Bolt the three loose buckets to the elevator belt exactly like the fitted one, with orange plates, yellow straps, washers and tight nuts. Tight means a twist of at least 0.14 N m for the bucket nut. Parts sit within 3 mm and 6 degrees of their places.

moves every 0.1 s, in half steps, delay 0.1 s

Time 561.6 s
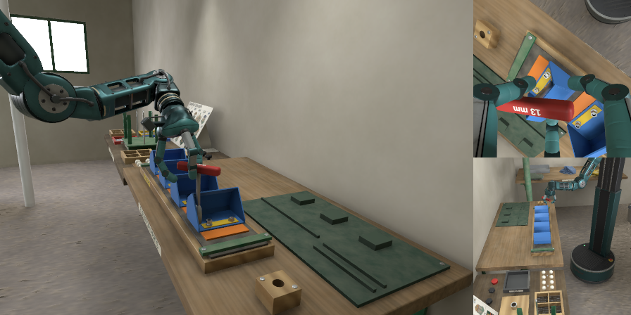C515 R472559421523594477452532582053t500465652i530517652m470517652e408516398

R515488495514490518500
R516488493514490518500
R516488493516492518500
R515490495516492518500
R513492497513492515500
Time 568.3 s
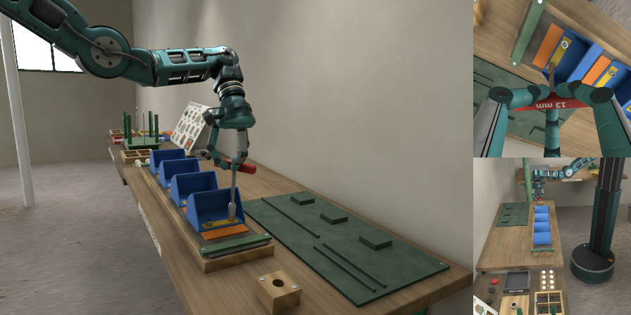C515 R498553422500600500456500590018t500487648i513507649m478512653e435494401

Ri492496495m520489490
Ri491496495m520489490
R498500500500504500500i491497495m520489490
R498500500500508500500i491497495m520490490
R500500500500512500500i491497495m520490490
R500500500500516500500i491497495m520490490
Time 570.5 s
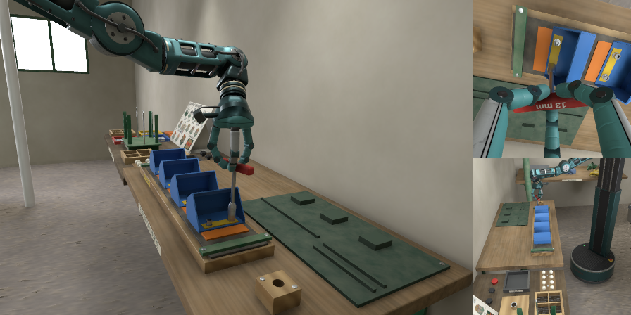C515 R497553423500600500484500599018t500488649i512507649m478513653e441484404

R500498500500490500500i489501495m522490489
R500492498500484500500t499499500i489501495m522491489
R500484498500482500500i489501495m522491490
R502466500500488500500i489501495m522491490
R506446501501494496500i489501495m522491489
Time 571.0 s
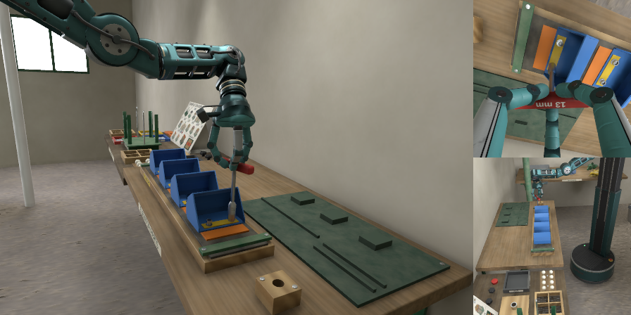C515 R498552423500600499472500596018t500486649i512507649m479512653e438489403

R514432503502494492500i489501496m521491490
R521422507502492490500t499501500i489501496m521491490
R523422509502492490500i489501496m521491490
R519432506502492492500i489501496m521491490
R514452503t499500500i489501496m521491490
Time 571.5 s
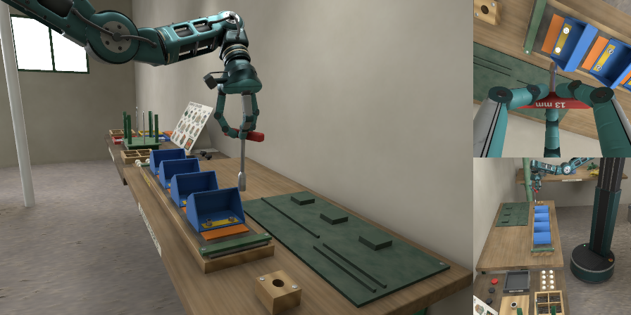C515 R502532424507600501466501594018t500486649i512507649m479512653e438488403

R506470501500498498500t499500500i489502496m521491490
R500484500t499500500i489502496m521491490
Rt499500500i489502496m521491490
Rt499500500i489502496m521491490
Rt499500500i489502496m522491490
Rt499500500i489502496m522491489 B499500501
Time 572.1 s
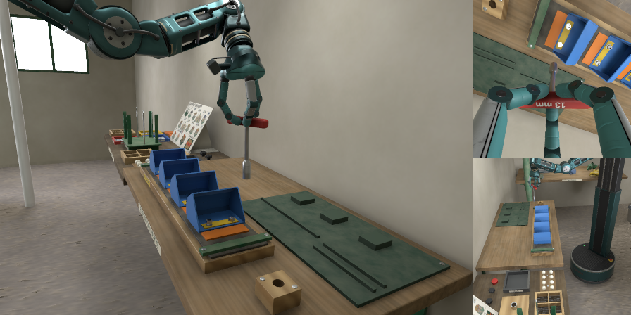C515 R504527425509600502465501593018t500486649i512507649m479512653e440486404

Rt499500500i489502496m521491490 B495500509
Rt499501500i489502496m521491489 B486500524
R496498499500498500500t499501500i490502496m521491489 B477499542
Rt499501500i490502496m521491489 B469498556
Rt499500500i490502496m521491490 B464498564
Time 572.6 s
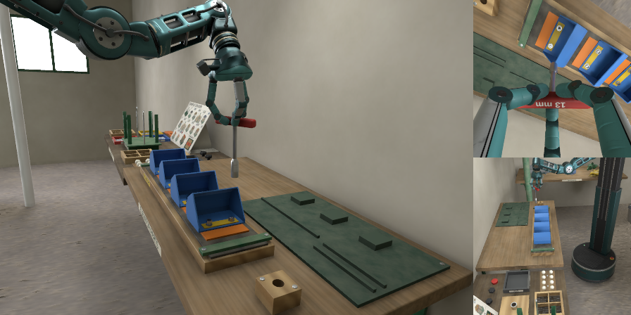C515 R491527432508600503453501588019t500486650i513507649m479512653e429486403

R495494495i490502496m521491489 B462498566
Ri490502496m521491489 B463498565
Ri490502496m521491489 B467498559
R503502503t499501500i490502497m521491490 B473499547
Rt499501500i490502497m521491490 B481499532
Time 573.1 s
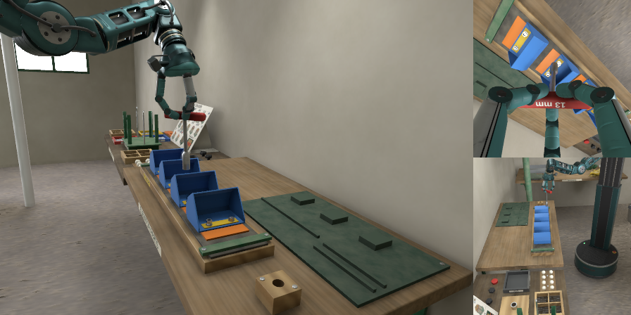C515 R462527438508600505435501576019t500486650i513507649m479512653e409486397

R502502502t499501499i490502496m521491489 B492500514
R503502503t499501499i490502496m521491489 B505500496
R505502505t499501499i490502496m521491489 B520499478
R505502507t499501500i490502497m522491490 B535498462
Rt499501500i490502497m522491490 B547498452
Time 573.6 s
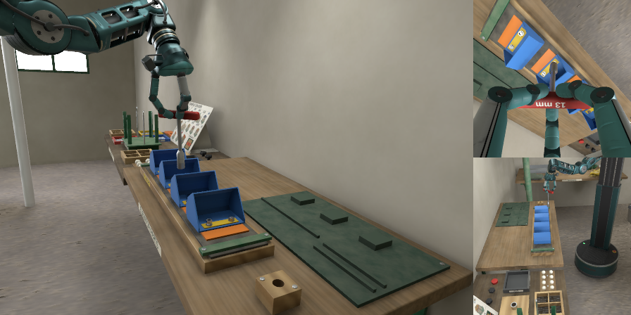C515 R465526438508600505436501577019t500486649i513507649m479512652e409486398

R504506509t499501500i490502497m522491490 B554497446
Rt499501499i490502496m522491489 B555497443
R502498498t499501499i490502496m522491489 B551497447
Rt499501500i490502497m522491489 B542498458
Rt499501500i490502497m522491489 B528499472
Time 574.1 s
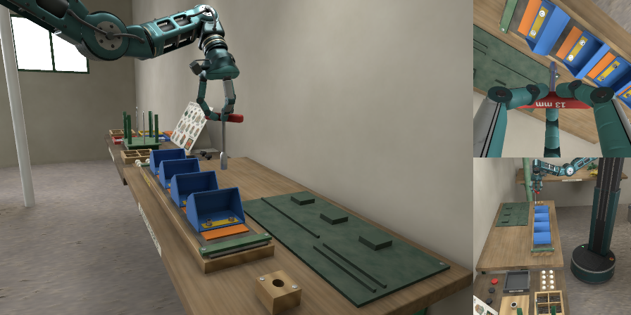C515 R494527445508600502454502589019t500486649i513507649m479512653e432486417

Rt499501500i490502497m522491489 B512499488
R491494494t499501500i490502497m522491489
Rt499501500i490502496m522491489
Rt499501499i490502496m522491489
Rt499501499i490502496m522491489
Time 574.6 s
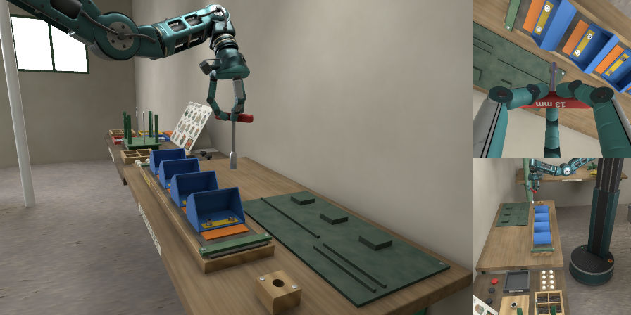C515 R496526444509600503456501590019t500486650i513507649m479512653e434486419

R505502505t499501500i490502497m522491489
Rt499501500i490502497m522491489
Rt499501500i490502497m522491489
Rt499501500i490502497m522491489
Rt499501500i490502497m522491489
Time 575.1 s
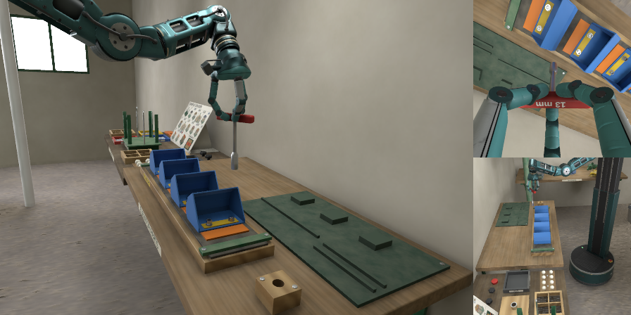C515 R497527445508600503456501590019t500486650i513507649m479512653e434486419

R498498500t499501499i490502496m522491489
R495502505500492500500t499501499i490502496m522492489
R486508507500482502500t499501499i490502496m522492489
R471514512500464502500t499501500i491502497m522492489
R455522518502448502500t499501500i491502497m522492489
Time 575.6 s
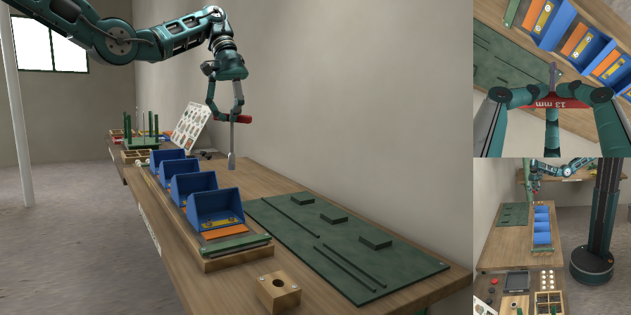C515 R494528445507600503447501585019t500486649i513507649m479512653e433488418

R439534523501432504500t499501500i491502497m522492489
R433542526501422504500t499501500i491502497m522492489
R439550525501428504500t499501500i491502497m522492489
R452552520501442504500t499501500i491502497m522492489
R473544512502464502500t499501499i491502497m522492489
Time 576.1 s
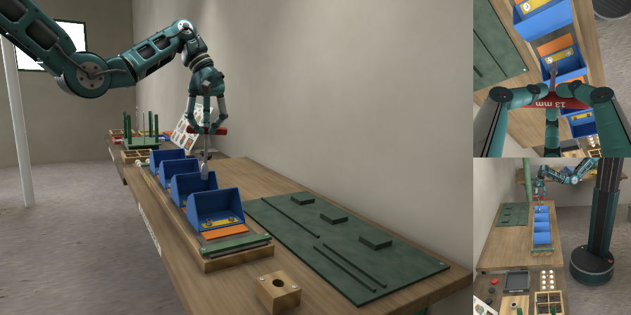C515 R479539452500600506407498537019t500486650i513507649m479512653e419505413

R487532505500482500500t499501499i491502497m522492489
R496516501500494500500t499501499i491502497m522492489
Rt499501500i491502497m522492489
Rt499501500i491502497m522492489
Rt499501500i491502497m522492489
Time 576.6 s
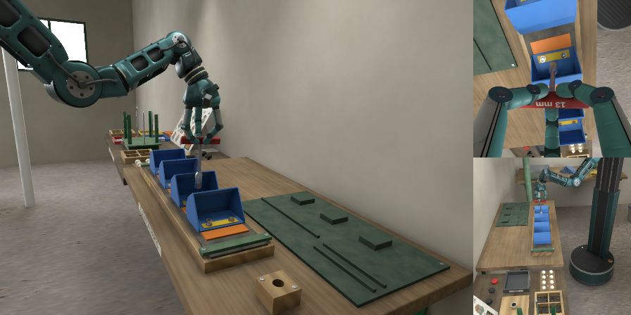C515 R476545453499600506403497525019t500486650i513507649m479512653e415510410

Rt499501499i491502497m522492489
R508502502t499501499i491502497m522492489
R517506506497500497500t499501500i491502497m522492489
R524512510495498493500t499501500i491502497m522492489
R528518513494498492500t499501500i491502497m522492489
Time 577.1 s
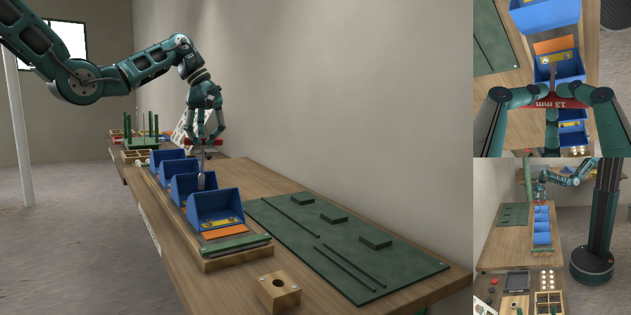C515 R478546454500600505403499525019t500486650i513507649m479512653e416509411

R519518508495498495500t499501499i491502497m522492489
R509512504t499501499i491502497m522492489
R502510498t499501499i491502497m522492489
R498510498t499501500i491502497m522492489
R498508500t499501500i491502497m522492489
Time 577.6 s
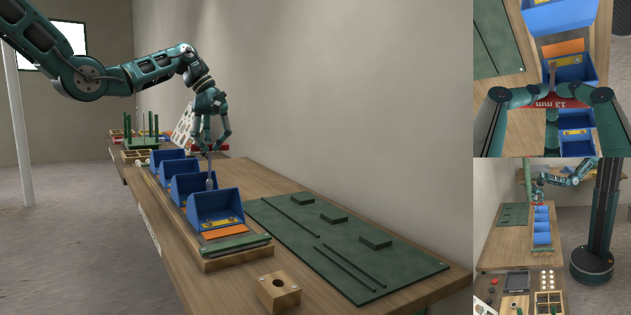C515 R482550455503600502403503524019t500486649i513507649m479512653e417507413

R498508500t499501500i491502497m522492489
R498510500t499501500i491502497m522492489
Rt499501500i491502497m522492489
Rt499501499i491502497m522492489
Rt499501499i491502497m522492489
R498508500t499501499i491502497m522492489
R498500500t499501499i491502497m522492489
R498488500t499501500i491502498m522492489
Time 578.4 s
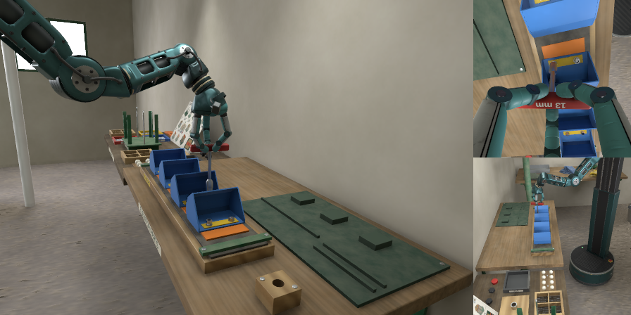C515 R482551455504600503403503524019t500485649i513507649m479512652e417507413

R486478497t499501500i491502497m522492489
R473472494t499501500i491502497m522492489
R469480491t499501500i491502497m522492489
R474486490t499501499i491502497m522492489
R485492494t499501499i491502497m522492489
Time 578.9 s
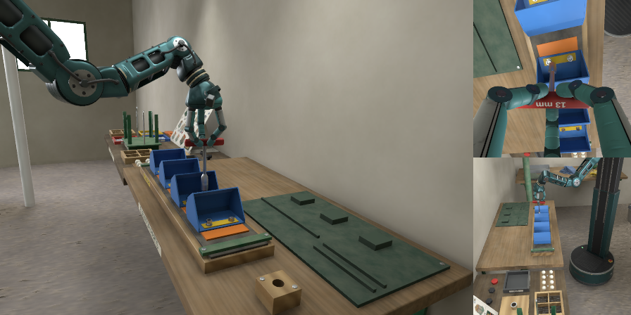C515 R478546454503600502403503524019t500485650i513507649m479512652e415509412

R496498499t499501499i491502497m522492489
Rt499501500i491502497m522492489
Rt499501500i491502497m522492489
Rt499501500i491502497m522492489
R506500501t499501499i491502497m522492489
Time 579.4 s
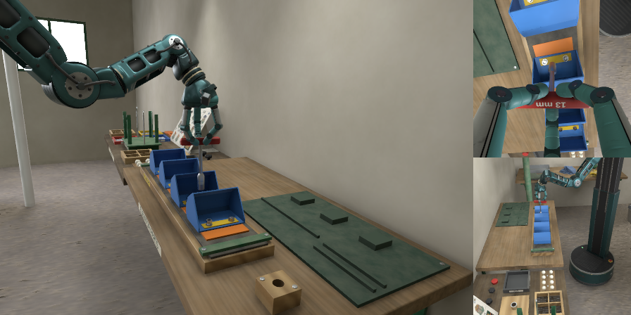C515 R476546454503600502403503524019t500485650i513507649m479512652e414510411

R515506506t499501499i491502497m522492489
R523512507t499501499i491502497m522492489
R526516510t499501500i491502497m522492489
R519516506t499501500i491502497m522492489
R508514502t499501500i491502497m522492489
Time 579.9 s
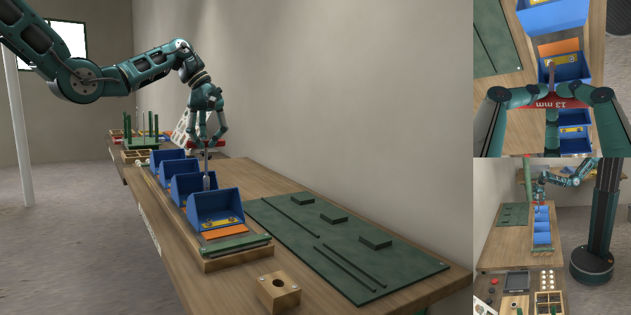C515 R480548455503600502403502524019t500485649i513507649m479512652e416508413

R500510500t499501499i491502497m522492489
R496508499t499501499i491501497m522492489
R498506500t499501500i491501497m522492489
R500506500t499501500i491501497m522493489
Rt499501500i491501497m522493489
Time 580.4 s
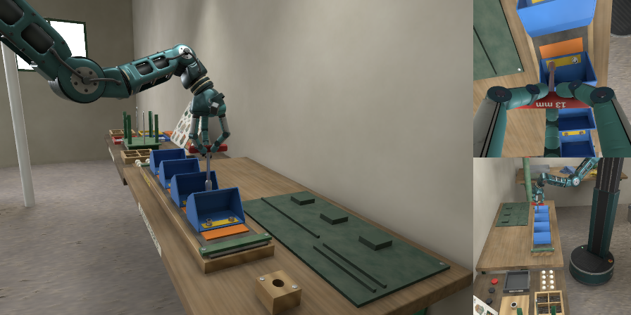C515 R481551455503600502403503524019t500485649i513507649m479512652e417508412

Rt499501499i491501497m522493489
Rt499501499i491501497m522493489
Rt499501500i491501497m522493489
Rt499504499i488500495m529489484
R500504500t499512494i478494487m537483474
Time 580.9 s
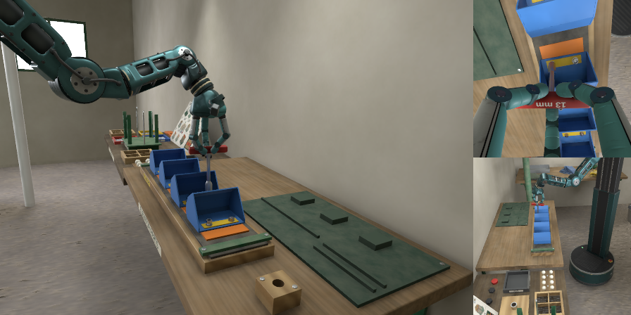C515 R481552455503600502403503524019t500485649i513507649m479512652e417508412

R500510500t499513493i480492487m534483477
Rt500504498i492497496m514493494
Rt500498501i501501501m499500500
Rt500497501i502501501
Rt500496501i503502501m499500500
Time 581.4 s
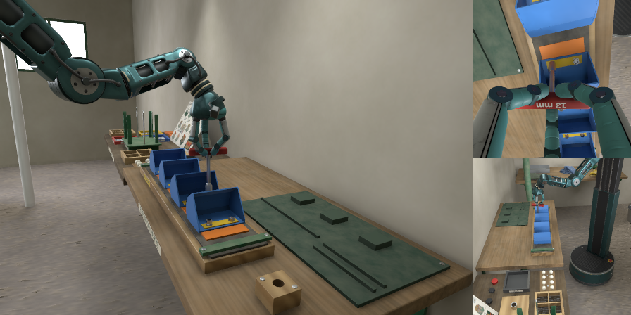C515 R481553455503600502403503524020t500486649i512507649m477513653e416508412

Rt500496500i503502500m499500499
Rt500492500i506504500m497502499
Rt500487501i512507502m492505499
Rt500488502i512507503m494504500
Rt500491502m497502500
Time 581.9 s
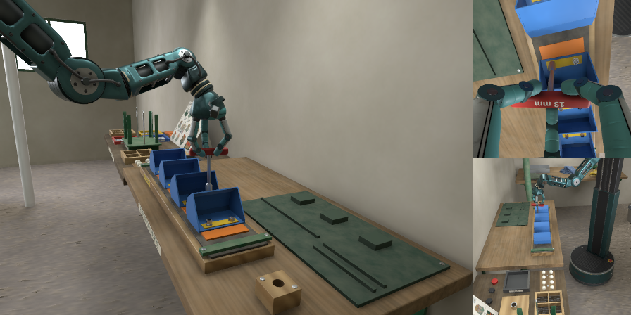C515 R481553455503600502403503524043t500472651i524514651m471517652e416508412

R500500500500502500500t500495501i505503501
R504500499503520507500t500491501i508504501m495503501
R510500500505540515500t500488500i511506500m491505500
R521502497515554534500t500490500i509505500
R529506490525560551500m495503500
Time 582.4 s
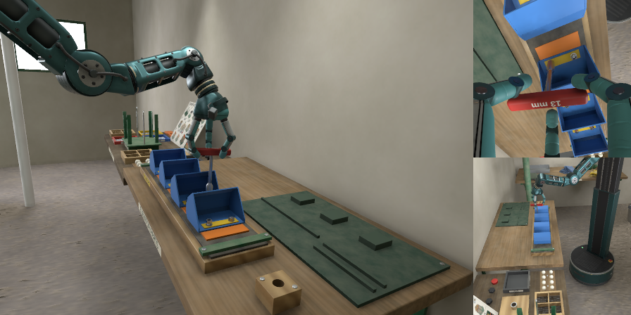C515 R482553456495600506410493543065t500459652i535520652m465520653e420504414

R522506483535568553500
R507506479541582544500
R490508481542594530500
R478508487539602517500
R471508493535606510500
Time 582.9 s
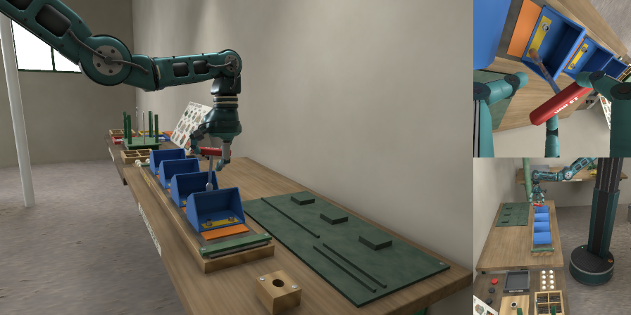C515 R484555453481583553471444577072t500456652i538522652m461522653e434498405

R471506502528608502500
R473506508519608498500
R477504511509610498500
R480502514502610498500
R485500519500608500500
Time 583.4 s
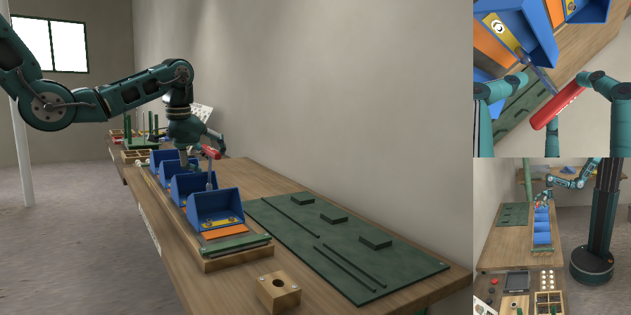C515 R479556454544571555544430556072t500456652i538522652m461522653e411519395

R489500520500608502500
R493498523499608504500
R499498524500608508500
R502496525504610519500
R507492522508608528500
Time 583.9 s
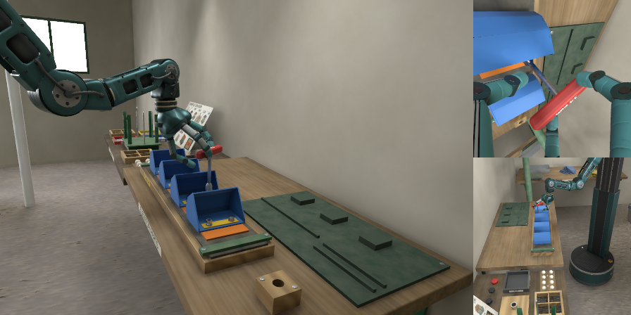C515 R477556459567574493574433492072t500456652i538522652m461522653e408514409

R512490519517606533500
R515490516525606532500
R518490510534604530500
R514490503530578521500
R497500495502498502500
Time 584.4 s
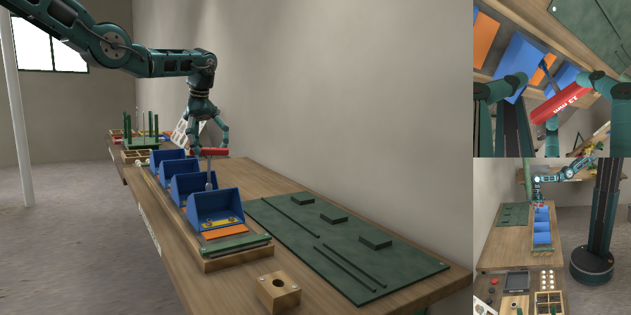C515 R480554463518593467542462418072t500456652i538522652m461522653e428490422

R482510490473424482500
R476514488466392468500
R479512483474388463500
R487504475483392467500
R495496470492392473500
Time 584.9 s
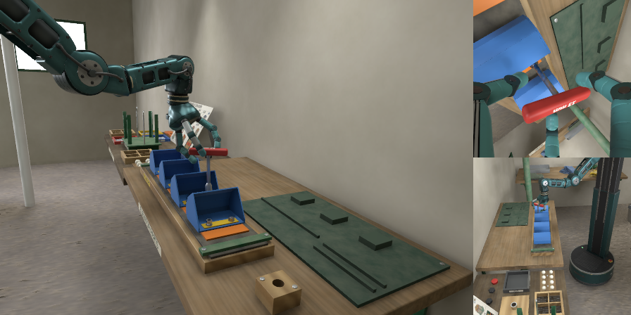C515 R477555460559578480573438472072t500456652i538522652m461522653e416504418

R503484470498392483500
R509476471500392490500
R513478478501392496500
R514484485498392500500
R519488488498392500500
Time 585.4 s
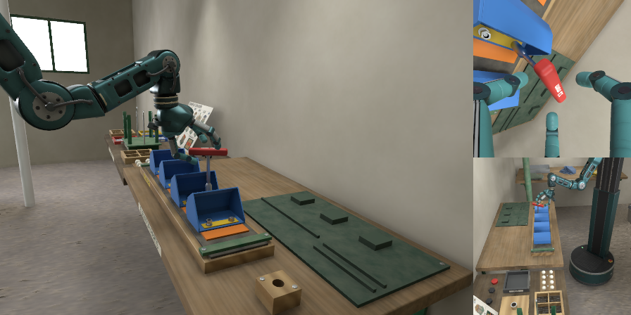C515 R479550454551571549552430549072t500456652i538522652m461522653e409519397

R523494489498390502500
R525496491491390502500
R525494498479388501500
R526492504468386495500
R523490509462388487500
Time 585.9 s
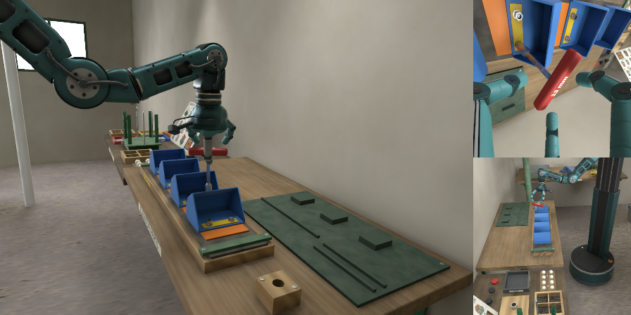C515 R483549452492578562490437577072t500456652i538522652m461522653e426509398

R517504516460390479500
R512526519462392469500
R504534511480440481500
R493526494506526508500
R486518482530590523500
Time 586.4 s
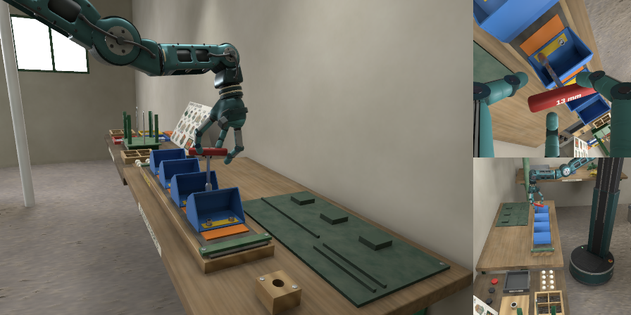C515 R486554454471592528434460563072t500456652i538522652m461522653e436490412

R480514481540610523500
R474510488540610515500
R470508497535612508500
R468506505524612501500
R471504512513610499500
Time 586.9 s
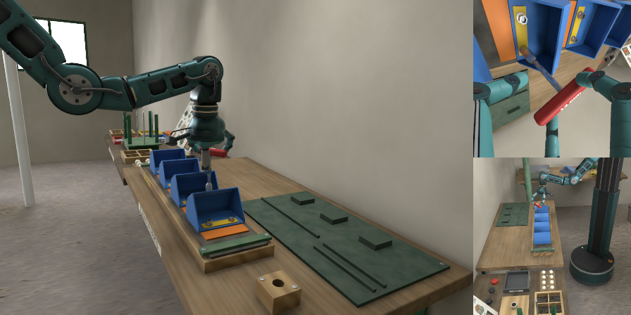C515 R482556452510574567510433573072t500456652i538522652m461523653e423511397

R478502514506608499500
R484502515504608499500
R488500518502608500500
R491500523500610502500
R494498525499610506500
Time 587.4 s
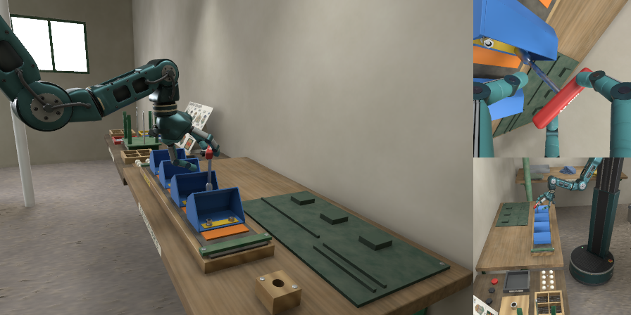C515 R477556456567571522568430522072t500456652i538522652m461522653e406519402

R498496526501610515500
R504494526505614524500
R511492523513614532500
R516490518523612536500
R518490510533608534500
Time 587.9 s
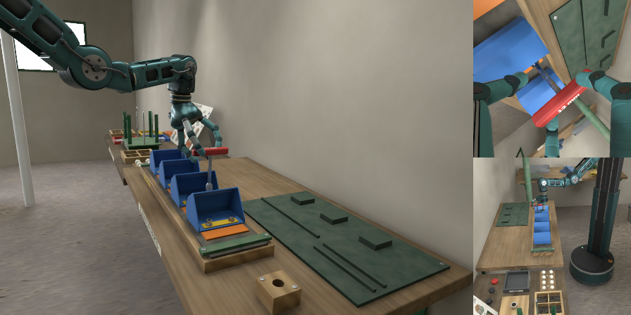C515 R478555461545583468567445450072t500456652i538522652m461523653e418502420

R519488506538602529500
R512492503527568518500
R504498501511526507500
hold
hold
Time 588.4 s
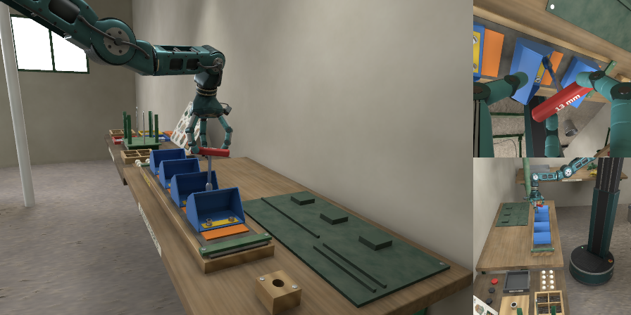C515 R480553463509595471530470410072t500456652i538522652m461522653e431488420

hold
R500500498
hold
hold
R489504495482456490500
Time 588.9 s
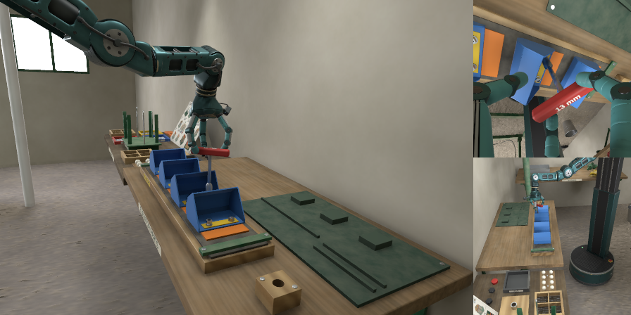C515 R480553463510595471530469410072t500456652i538522652m461522653e431489420

R479510491466410478500
R478512489464390469500
R482510481471390465500
R485506476483392467500
R492498472490392471500
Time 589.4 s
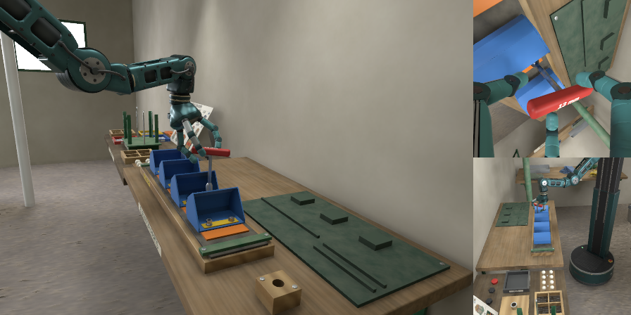C515 R477555460557579477573439469072t500456652i538522652m461522653e417503419

R502486472496392481500
R508478473500392490500
R513476478501392496500
R514480483500392498500
R518486486498392500500
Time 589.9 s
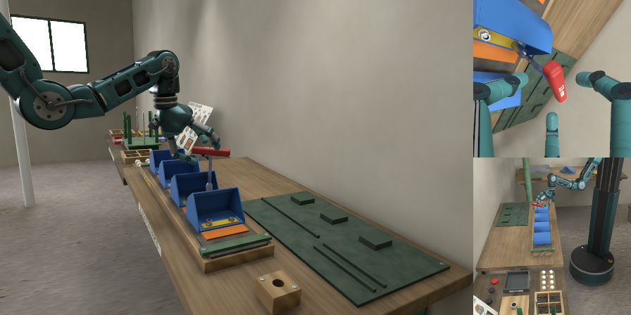C515 R478551454557571541558429541072t500456652i538522652m461522653e407519399

R521494488498390502500
R524496493493390503500
R525496498481388502500
R526494502470386497500
R523490509463388490500
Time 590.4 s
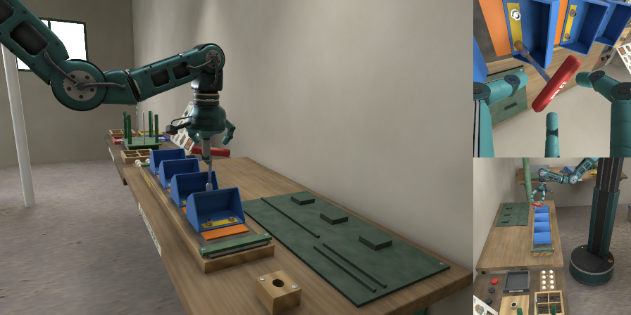C515 R483549452495577563493436577072t500456652i538522652m461522653e425510398

R517498514461390481500
R512522517462392471500
R505536513475426476500
R494528499502508500500
R487518485526578522500
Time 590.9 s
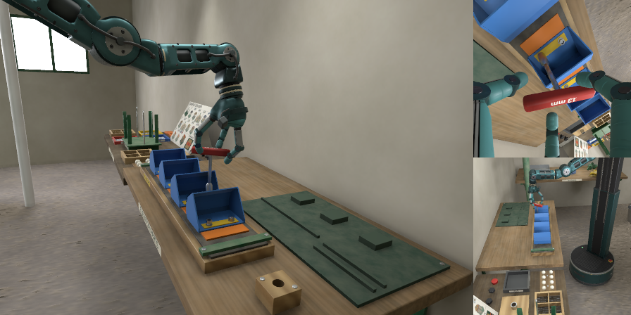C515 R486553455471593523426464557072t500456652i538522652m461522653e436489414

R482514480537608525500
R477512484539612519500
R471510493535612510500
R469506503528612502500
R469504509517610498500
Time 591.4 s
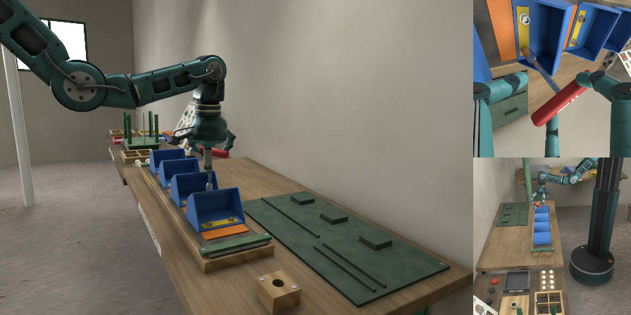C515 R482556452507575566507433574072t500456652i538522652m461522653e425510398

R475504513507608497500
R482502516502608500500
R486502517502610500500
R491500521502610502500
R495498523499608504500
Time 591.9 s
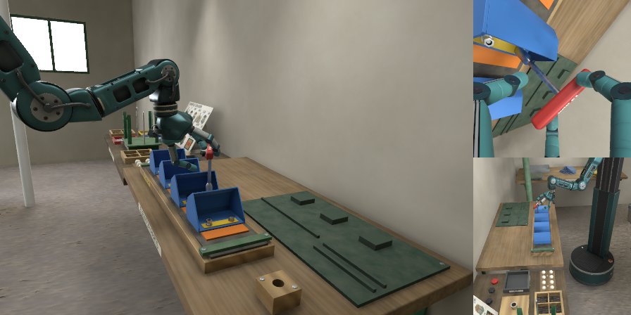C515 R477556456566571524567430524072t500456652i538522652m461522653e406519401

R498496526499610512500
R502496525503614521500
R509492523511614531500
R514490520521612535500
R518488512531610534500
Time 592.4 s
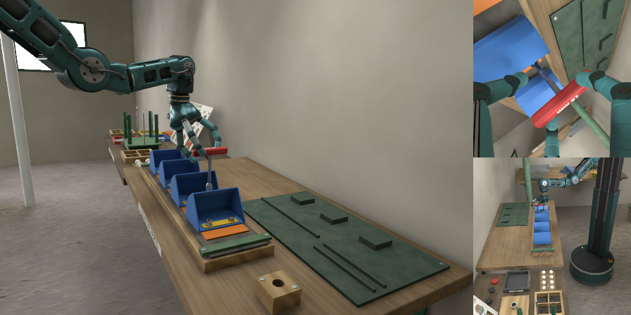C515 R478555461547583469568444453072t500456652i538522652m461522653e417503419

R519490506538604529500
R506496499518542512500
R487506493486456491500
R477512491469404474500
R479512485469390466500
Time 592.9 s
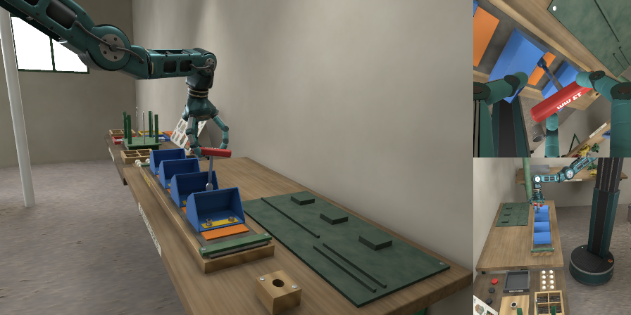C515 R478555461536587467562451439072t500456652i538522652m461522653e423495422

R485508478477390466500
R490502471489392469500
R499490469497394477500
R507480471499394487500
R512476476499392494500
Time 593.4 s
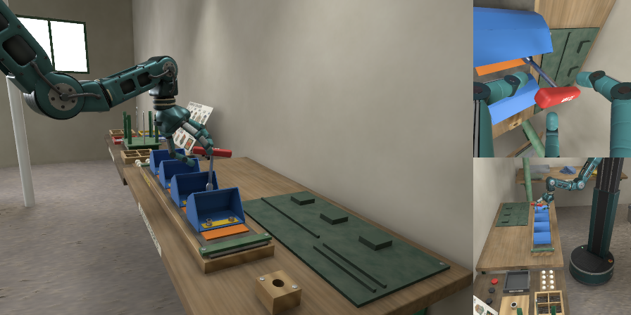C515 R477554456569572511571430510072t500456652i538522652m461522653e408516407

R514480483500392498500
R516486485498392500500
R519492488498390502500
R523496489496390501500
R526496494485390501500
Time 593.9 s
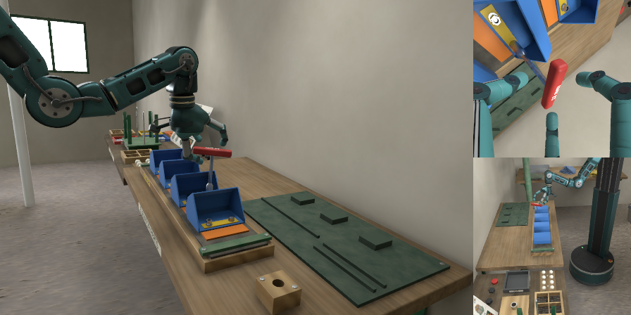C515 R481549453520572567521430569072t500456652i538522652m461522653e418515395

R527494500474388498500
R523490507465388492500
R519494515460388485500
R514514518461390475500
R509532516468406470500
